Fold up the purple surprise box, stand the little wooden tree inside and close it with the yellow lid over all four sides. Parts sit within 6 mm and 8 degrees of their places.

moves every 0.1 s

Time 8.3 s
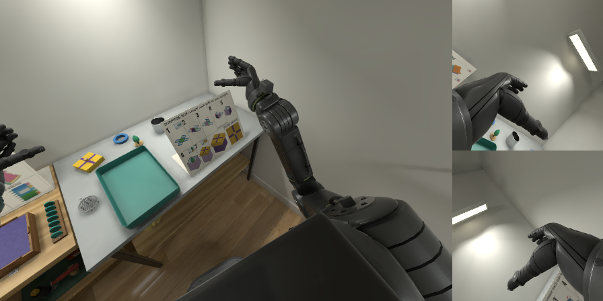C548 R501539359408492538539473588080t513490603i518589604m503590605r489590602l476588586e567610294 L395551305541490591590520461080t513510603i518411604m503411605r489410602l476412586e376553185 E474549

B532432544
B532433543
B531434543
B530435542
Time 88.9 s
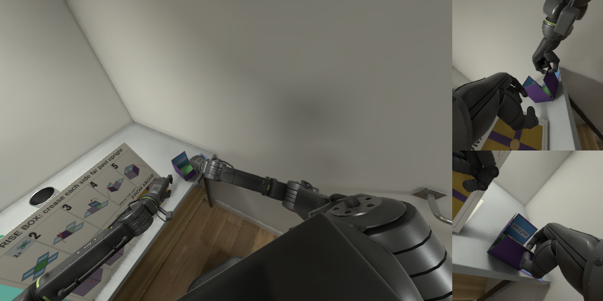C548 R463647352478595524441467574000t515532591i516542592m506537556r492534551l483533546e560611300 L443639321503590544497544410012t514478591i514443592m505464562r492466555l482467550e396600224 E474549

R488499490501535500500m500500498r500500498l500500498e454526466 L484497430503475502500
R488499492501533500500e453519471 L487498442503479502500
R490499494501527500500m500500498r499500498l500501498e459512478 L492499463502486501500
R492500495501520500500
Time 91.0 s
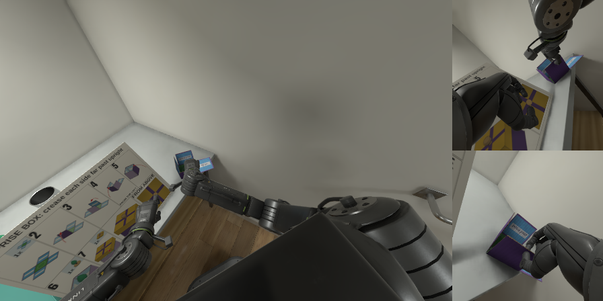C548 R459646350490594532478467592000t515532591i517542592m506538553r492536547l482535543e541619288 L438639303491588546517547413012t514478591i514443592m505464562r492466555l482467550e398603204 E474549

Rt500498500i499502501
Rt500497500i499502500
Rt500494500i499507500m500500501r500500501l500499501
Rt500490500i499512499m500499504r500498503
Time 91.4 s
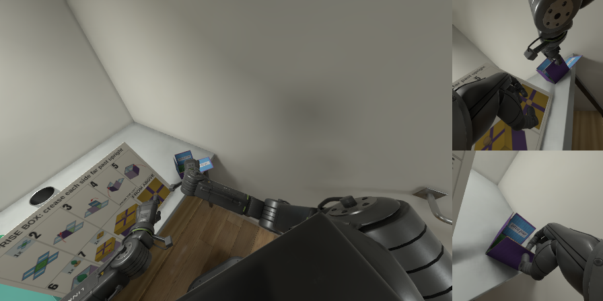C548 R459646350490594532478467592003t515527591i515547592m506538553r492535547l481535543e541619288 L438639303491588546517547413012t514478591i514443592m505464562r492466555l482467550e398603204 E474549

Rt500494500m500498506r500499505l500498504
Rt500498500i499506500m500499506r500499503l500499503
Rm499500505r500500502l501499505
R501496499r500500502
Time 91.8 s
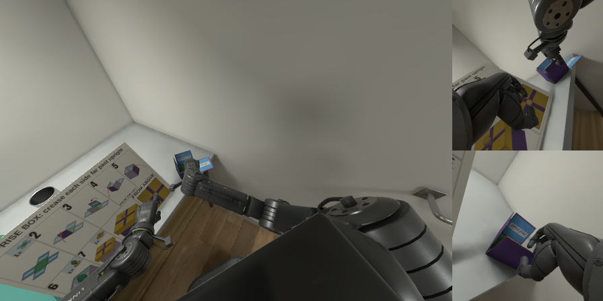C548 R459646350490594532478467592010t514523591i514555592m505537561r492534551l482533548e541619288 L438639303491588546517547413012t514478591i514443592m505464562r492466555l482467550e398603204 E474549

R501491499m500500502l501500503
R501482499r500500502
R503476499500498500500m500500501r500500502l500500501
R509481497502490502500
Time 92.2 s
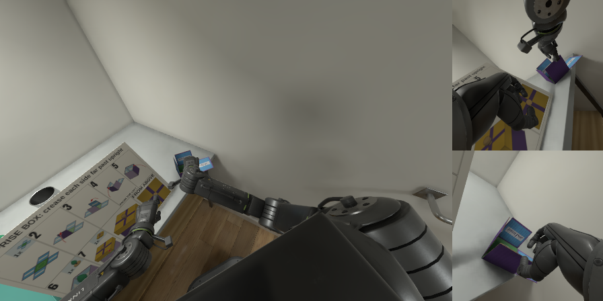C548 R460641349489594532477467591010t514523591i514556592m505536562r492534554l482533550e541619289 L438639303491588546517547413012t514478591i514443592m505464562r492466555l482467550e398603204 E474549

R518490494505480504500r500500502 L502499502500499500500
R528501490507469506500e573490510 L508499513498497500500
R535507486509460508500e588478513 L515499528497495499500
R539519485509456509500e589468514 L522499545495493498500e525521552
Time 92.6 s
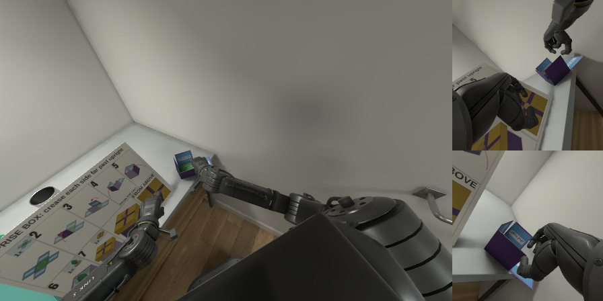C548 R468641346471590533448457574010t514523591i514556592m505536562r492534556l482533550e561616292 L441639309490589544521545413012t514478591i514443592m505464562r492466555l482467550e400606209 E474549

R540531484509454510500 L526499556494492497500e534521564
R540542485508454510500 L529498562493491497500e541517570
R540548485508454510500 L530498564492490497500e546511571
R537545487507459509500 L530498564492490497500e549504570
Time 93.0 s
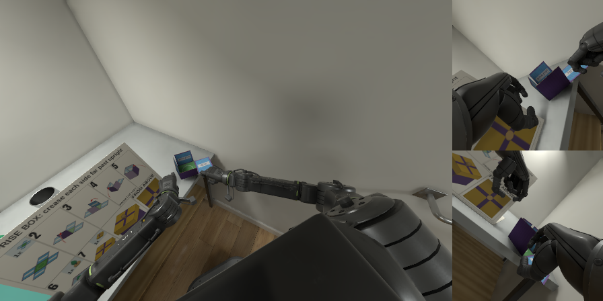C548 R479654341447583520424444533010t514523591i514556592m505536562r492534556l482533550e582605296 L450639330489593534532536412012t514478591i514443592m505464562r492466555l482467550e412612231 E474549

R532539489506465508500 L529498562493490497500e550497567
R522525493503477505500 L526498556494491497500
L521499546495492498500
L513508528
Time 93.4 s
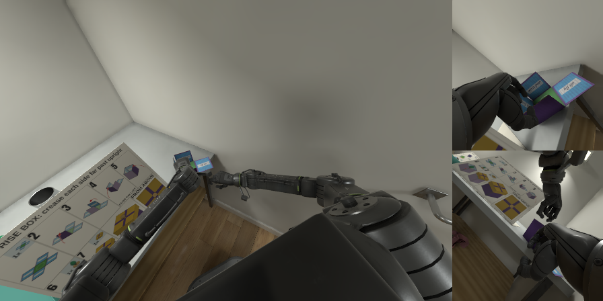C548 R486662338439579509422438511010t514523591i514556592m505536562r492534556l482533550e582601300 L458639348489596526542528414012t514478591i514443592m505464562r492466555l482467550e428610251 E474549

L506517513
L501520503
L500517499
L499510499
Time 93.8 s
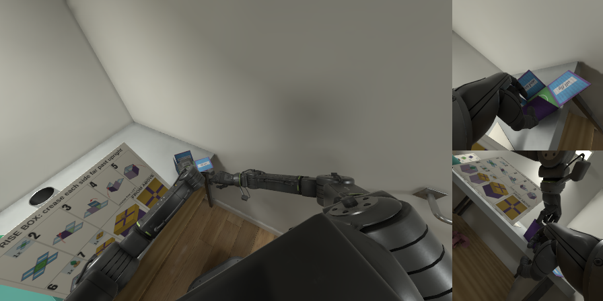C548 R486662338439579508422438511010t514523591i514556592m505536562r492534556l482533550e582601300 L459645350489596525543528414012t514478591i514443592m505464562r492466555l482467550e433610254 E474549

hold
hold
L500500498
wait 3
R499500498 L499499499
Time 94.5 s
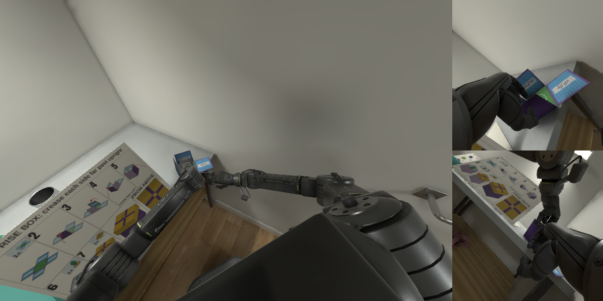C548 R486662338439579508422438511010t514523591i514556592m505536562r492534556l482533550e582601300 L459646350489596526543528414012t514478591i514443592m505464562r492466555l482467550e433610254 E474549

R498500497 L498499498
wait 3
R500499499
hold
hold
L500499498502499500500t501495500i501505500
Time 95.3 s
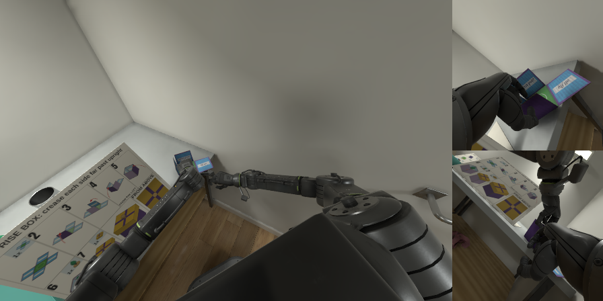C548 R486662338439579508422438511010t514523591i514556592m505536562r492534556l482533550e582601300 L459646350489596526543528414012t514478591i514443592m505464562r492466555l482467550e433610253 E474549

L500499497504498501500
L500499497505497501500i501505500
L500499497506497502500t500498500i500505500
L500499497505498502500i500505500
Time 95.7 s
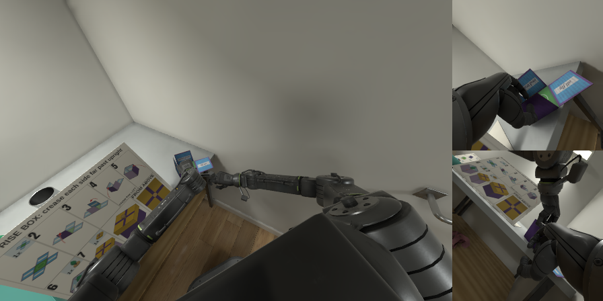C548 R486662338439579508422438511010t514523591i514556592m505536562r492534556l482533550e582601300 L459646349487595530545533417004t515473591i515448592m505464562r492466555l482467550e434611252 E474549

L500500496505499502500t500499500i501505500
L500500496504499501500t500498500i501506500
L500500496504500501500t500497500i501506500
L499500494504504501500t500496500i500505499
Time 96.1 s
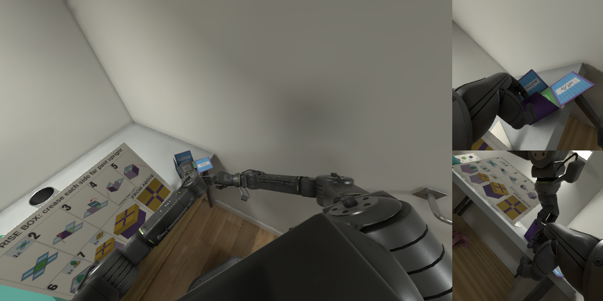C548 R486662338439579508422438511010t514523591i514556592m505536562r492534556l482533550e582601300 L459646349485593534545537419000t515472591i516454592m505464562r492466555l482467550e434612251 E474549

L496501492505508502500t500496500e483500490
L492501490504515501500t500496500
R498499499501501500500 L487500489502521500500t500497498i501504498
R495496500501508501500 L483500488500527500500t502489492i503512491m500500498r500500498l500500499
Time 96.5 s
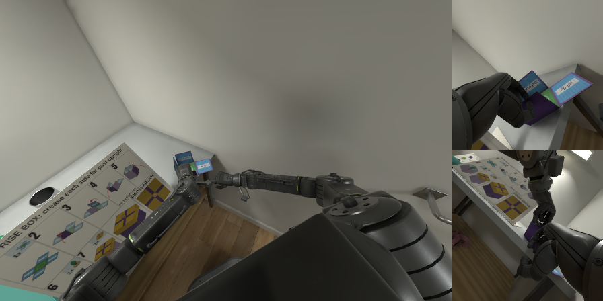C548 R485663338439579509422438511010t514523591i514556592m505536562r492534556l482533550e582602300 L457647346489591540532542415000t515468591i516457592m505464562r492466555l482467550e426612246 E474549

R491493500501516501500 L480500488500531500500t503482486i505519484m500500497l501500498
R489491501501523501500 L479500489500533500500t504479484i505520482r500500498
R488490501501525502500 L479499491500533499500t504478484m500500497r500500498l501500498e448466494
R488490502501526502500 L480499493500531499500r500500498l500500498e453461502
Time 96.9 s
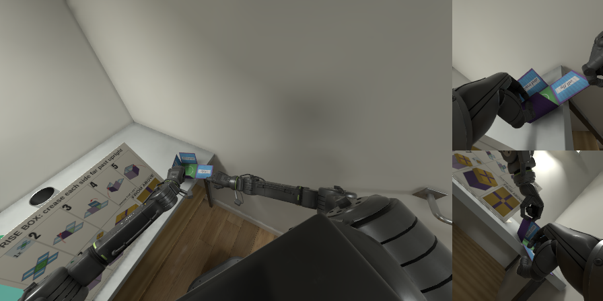C548 R483660339441578520426437524010t514523591i514556592m505536562r492534556l482533550e582608290 L452647343501591542503542409000t515468590i516458591m505464559r492466553l483467548e409605241 E474549

R488490502501526502500 L481499495500528499500m500500497r500500498
R488490503501527502500 L484500497500523499500r500500498l500500498
R489491503502525501500 L487499498500517499500
R494494502501519501500 Lm500500498r500500498l500499498
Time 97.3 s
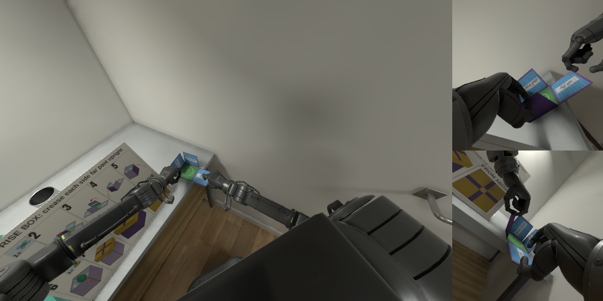C548 R478657341447576537438435544010t514523591i514556592m505536562r492534556l482533550e573620271 L447647342515591540475542413000t515467590i516458591m505464556r492466551l482467546e398593244 E474549

hold
Lm500499498r500499498l500499498
R500499499501501500500
hold
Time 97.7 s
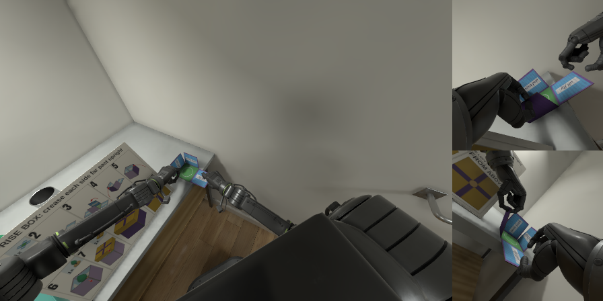C548 R478656341452576544444435551010t514523591i514556592m505536562r492534556l482533550e568623264 L446647342517591539471542414000t515467590i516458591m505463554r492465548l482466544e397591245 E474549

R500499499 L500499499500501500500i505520481m500499499r500499499l500499499
L500499499
hold
hold
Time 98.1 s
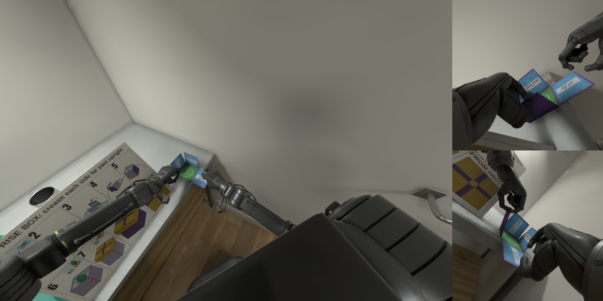C548 R477656341452576545444434551010t514523591i514556592m505536562r492534556l482533550e568623264 L446647342518591538470542414000t515467590i516458592m505462553r492464548l482465543e396590245 E474549

hold
hold
R501500500 L501499499
hold
hold
R501499499 L501500500
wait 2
L501500499
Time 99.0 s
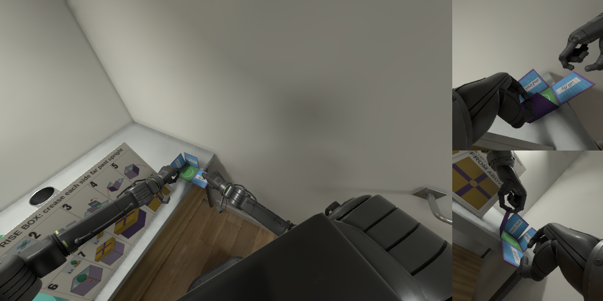C548 R478656341452576545444434551010t514523591i514556592m505536562r492534556l482533550e568623264 L446647342518591538470542414000t514468590i516458592m505462553r492464548l482465543e397590245 E474549

R501503500
R502510501499501500500
R501517501499502500500
R498523502
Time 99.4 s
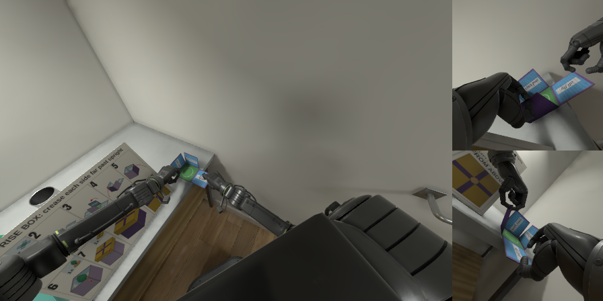C548 R478658342452576545445435552010t514523591i514556592m505536562r492534556l482533550e567623263 L446647342518591538470542414000t514468590i516458592m505462553r492464548l482465543e397590245 E474549

R493520502
R489512505
R489502505
R491493504500499499500
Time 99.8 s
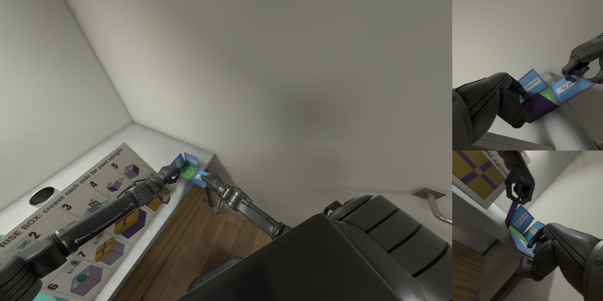C548 R475664344453576545445435552010t514523591i514556592m505536562r492534556l482533550e561624264 L446647342518591538470542414000t514468590i516458592m505462553r492464548l482465543e397590245 E474549

R494486502499497499500
R495479503498495498500
R493474505497493497500
R489469506497492496500
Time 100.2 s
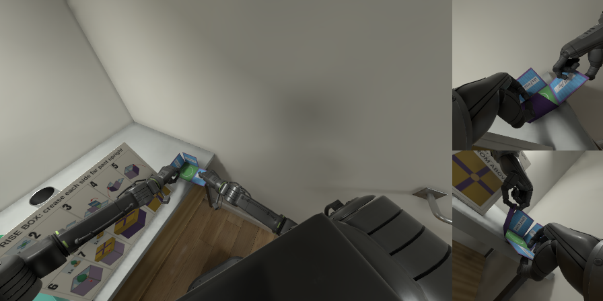C548 R473658345452578541441437551010t514523591i514556592m505536562r492534556l482533550e565622271 L446647342518591538470542414000t514468590i516458592m505462553r492464548l482465543e397590245 E474549

R484467509497491496500
R479468511498490498500
R475472514499490499500
R471477516500490501500
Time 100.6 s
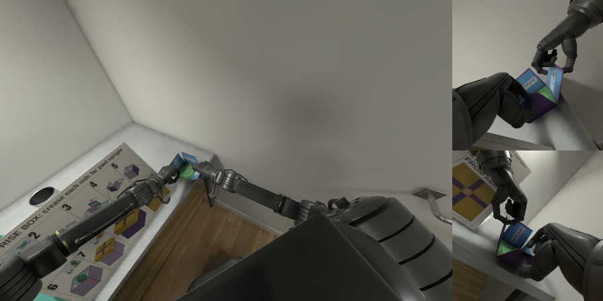C548 R466648348451580534434440546010t515523591i514556592m505536562r492534556l482533550e568616288 L446647342518591538470542414000t515468591i516458592m505462553r492464548l482465543e397590245 E474549

R468484517501490502500
R466492517502490503500
R467501516503491504500
R469509515503494505500
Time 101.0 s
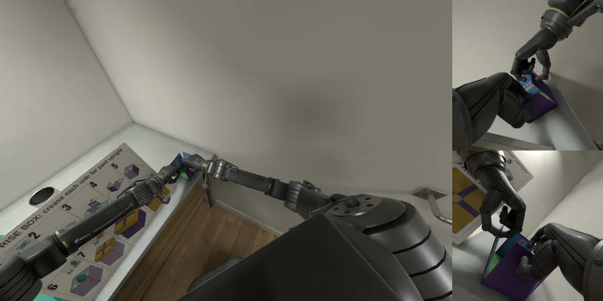C548 R454644354445578530431438537010t514523591i514556592m505536562r492534556l482533550e560610301 L446647342518591538470542414000t514468591i516458592m505462553r492464548l482465543e397590245 E474549

R475517511501497503500
R483524507498499497500
R492528502495500490500
R499529499492500484500
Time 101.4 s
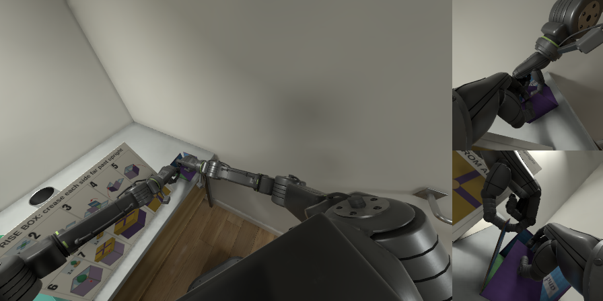C548 R447652357446579527429439536010t515523591i514556592m505536562r492534556l482533550e551609305 L446647342518591538470542414000t514468591i516458592m505462553r492464548l482465543e397590245 E474549

R503526497491500482500
R505522498491500482500
R504515499493500486500
R503508500
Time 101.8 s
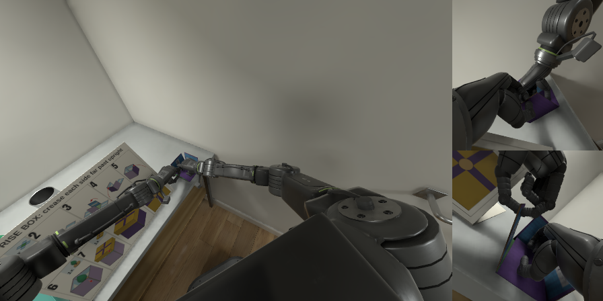C548 R448660356462591519419458541010t515524590i514556592m505536562r492534556l482533550e548602312 L446647342518591538470542414000t514468591i516458592m505462553r492464548l482465543e397590245 E474549

hold
Rt499497501
hold
Rt499496501
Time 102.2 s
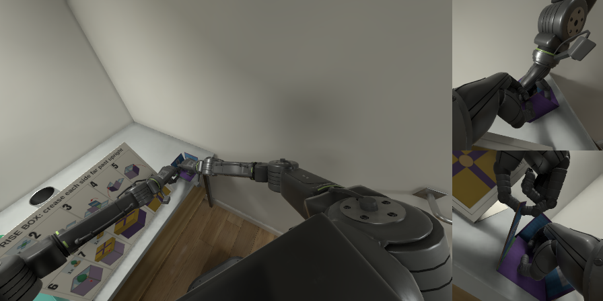C548 R449661357465592517418462542008t515525590i514556592m505536562r492534556l482533550e547601314 L446647342518591538470542414000t514468591i516458592m505462553r492464548l482465543e397590245 E474549

Rt499495501
hold
R500498499502500504500t498494502
R499490500506500511500
R498480500509500518500
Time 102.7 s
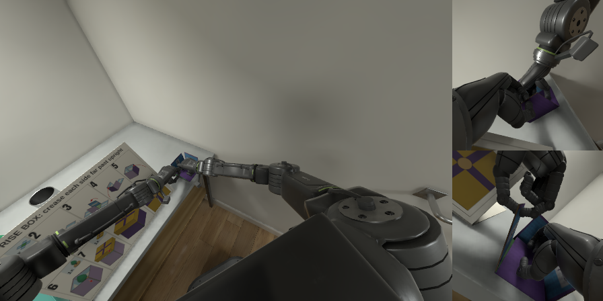C548 R448659357460589520420455540013t514521591i514556592m505536562r492534556l482533550e548602312 L446647342518591538470542414000t514468591i516458592m505462553r492464548l482465543e397590245 E474549

R497470501512500523500
R501466499511500521500t500500499
R507467497508500515500t501502499
R514473494504501507500t501503499
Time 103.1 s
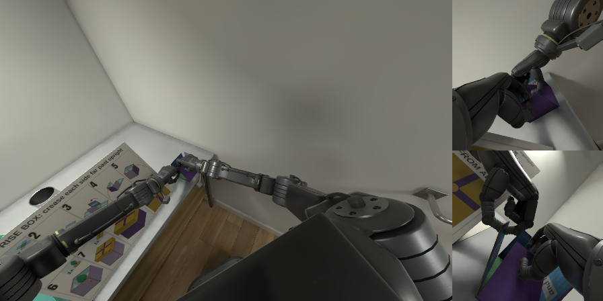C548 R448649357443577528431437535013t514520591i514556592m505536562r492534556l482533550e552609304 L446647342518591538470542414000t514468591i516458592m505462553r492464548l482465543e397590245 E474549

R520479491500502500500
R524485488498503496500
R526489487498505496500
R525487487498505497500
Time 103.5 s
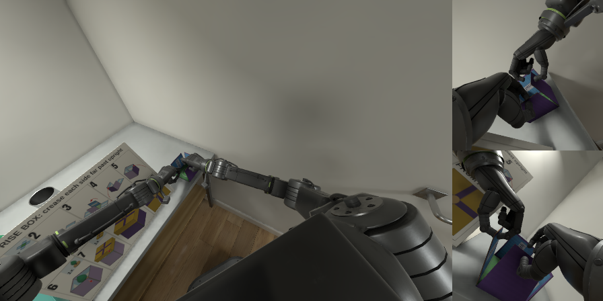C548 R455643354446579529431438538011t514522590i514556592m505536562r492534556l482533550e561610301 L446647342518591538470542414000t514468591i516458592m505462553r492464548l482465543e397590245 E474549

R522480487499505498500
R517479490e519497495
R510485494500502500500e512496499
hold
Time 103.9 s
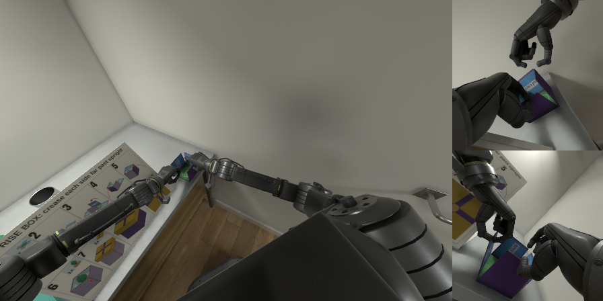C548 R461637350449580531432440541011t514522590i514556592m505536562r492534556l482533550e568610298 L446647342518591538470542414000t514468591i516458592m505462553r492464548l482465543e397590245 E474549

hold
hold
hold
R492498506498500496500
R482497513495499491500
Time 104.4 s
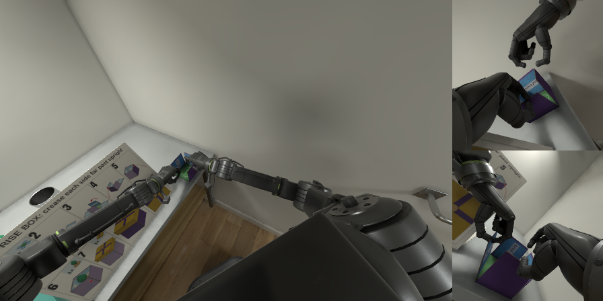C548 R460637351450581530431442542011t514522590i514556592m505536562r492534556l482533550e568610299 L446647342518591538470542414000t514468591i516458592m505462553r492464548l482465543e396590245 E474549

R472497522491499485500
R466499527489499482500
R463502530488499480500
R462505531488498479500
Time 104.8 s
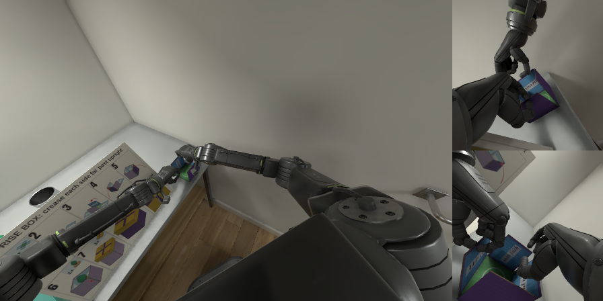C548 R449639360468593518420463547011t514523590i514556592m505536562r492534556l482533550e555599315 L446647342518591538470542414000t514468591i516458592m505462553r492464548l482465543e397590245 E474549

R466506528490498481500
R472506523492499484500
R483514513495499490500
R493521505
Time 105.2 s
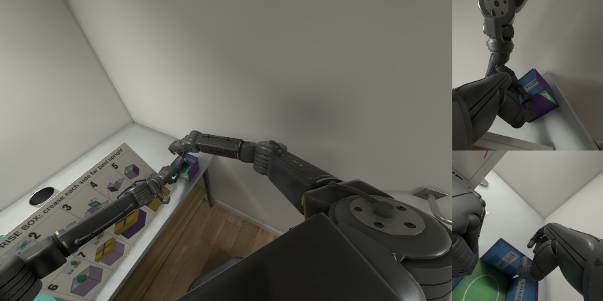C548 R441643367484598509414482548011t514523590i514556592m505536562r492534556l482533550e536588322 L446647342518591538470542414000t514468591i516458592m505462553r492464548l482465543e397590244 E474549

R505519497
R513511493
R517503492
R515500492
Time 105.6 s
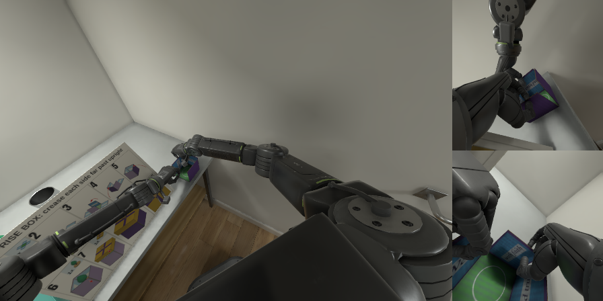C548 R444646366485598509414482548011t514523590i514556592m505537562r492534556l482533550e537590321 L446647342518591538470542414000t514468591i516458592m505462553r492464548l482465543e397591244 E474549

R510500494
R504498496
R498489500
R495480503
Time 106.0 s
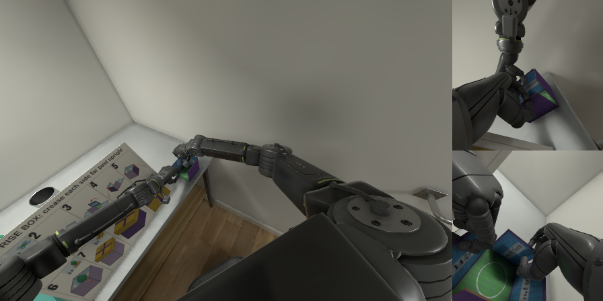C548 R446646365485598509414482548011t514523590i514556592m505536562r492534556l482533550e540591321 L446647342518591538470542414000t514468591i516458592m505462553r492464548l482465543e397590244 E474549

R502478508
R513483512
R524492518
R531499521
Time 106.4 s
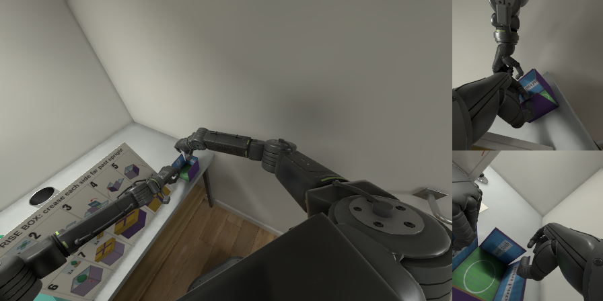C548 R450640370485598509414482548011t514523590i514556592m505536562r492534556l482533550e542588323 L446647342518591538470542414000t514468591i516458592m505462553r492464548l482465543e397590245 E474549

R531502521
R527504518
R517513511e503499501
R508521504
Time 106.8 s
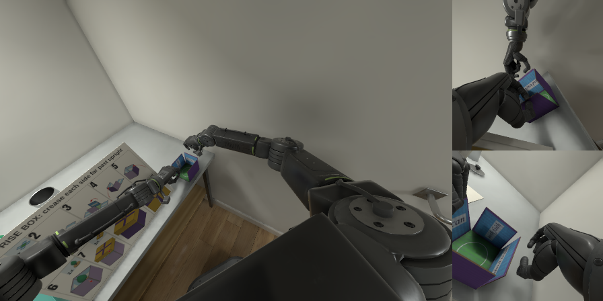C548 R457642376485598509414482548011t514523590i514556592m505536562r492534556l482533550e547586324 L446647342518591538470542414000t514468591i516458592m505462553r492464548l482465543e397590244 E474549

R500519494
R495510486
R492502482
R492498483
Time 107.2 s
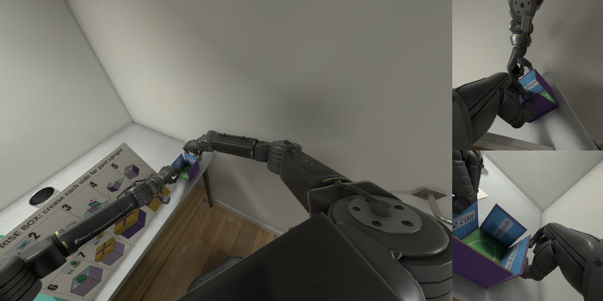C548 R456647372485598509414482548011t514523590i514556592m505536562r492534556l482533550e546588323 L446647342518591538470542414000t514468591i516458592m505462553r492464548l482465543e397590244 E474549

R494498488
R498499494 L501499500499500500500
R503500504 L503498504497500501500
R508500511 L505497508494501503500
